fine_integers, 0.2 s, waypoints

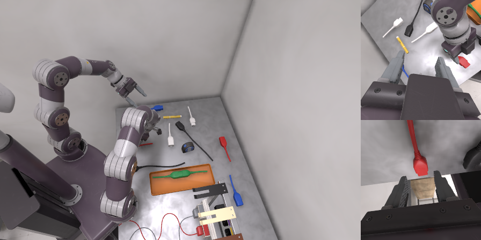R 329 74 879, -43 26 -86, -53 -85 1, 52. L 449 145 1080, 31 -55 -78, -95 -11 -30, 66. Base. Camera 48 -457 1905, 46 36 -82, 68 -73 6
32889,7392,87883,-27962,7962,7587,5184,44873,14484,107959,19937,-19610,9498,6593,0,0,0

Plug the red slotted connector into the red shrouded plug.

31691,8110,84195,-27880,8102,7541,6614,44847,14604,107919,19858,-19698,9533,6593,-96,-10,-1
